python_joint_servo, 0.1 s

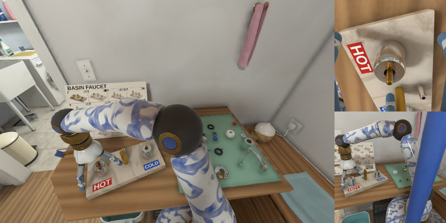R joints -29 23 34 90 -13 72 93, 326 380 70, -1 -1 -100, 89 -46 0, 142, tips 0 -83 147, 71 41 147, -71 41 147. Torso joints 374. Base. Camera 25 139 571, 77 -11 -62, -14 -99 0
arm.servo_j([-0.509, 0.407, 0.602, 1.565, -0.235, 1.260, 1.622])
arm.gripper.move(0.142)
arm.move_thumb(0.000, -0.083, 0.147)
arm.move_index(0.071, 0.041, 0.147)
arm.move_middle(-0.071, 0.041, 0.147)
torso.move(0.374)
base.move(0.000, 0.000, 0.000)

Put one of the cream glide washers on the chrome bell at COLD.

arm.servo_j([-0.509, 0.405, 0.602, 1.559, -0.233, 1.268, 1.621])
arm.gripper.move(0.140)
arm.move_thumb(0.000, -0.075, 0.147)
arm.move_index(0.066, 0.038, 0.147)
arm.move_middle(-0.066, 0.038, 0.147)
